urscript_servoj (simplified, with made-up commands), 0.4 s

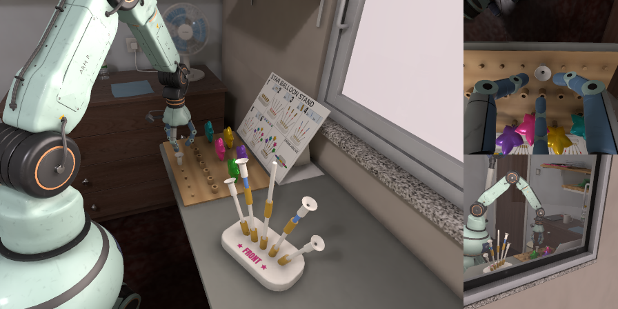R joints -17 30 107 -5 36 -8, 438 142 99, -1 -1 -100, 87 50 -1, 42, tips 0 -29 147, 26 15 146, -25 14 146. Torso joints 258. Base. Camera -148 -546 652, 66 51 -56, 62 -78 3
servoj([-0.3028, 0.5240, 1.8612, -0.0941, 0.6241, -0.1457])
rq_move(180)
set_thumb([0.000, -0.029, 0.147])
set_index([0.026, 0.015, 0.146])
set_middle([-0.025, 0.014, 0.146])
set_torso([0.258])
set_base([0.000, 0.000, 0.0000])

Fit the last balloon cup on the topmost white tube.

servoj([-0.3054, 0.5560, 1.8612, -0.0820, 0.5746, -0.1392])
rq_move(179)
set_base([0.000, 0.000, -0.0001])
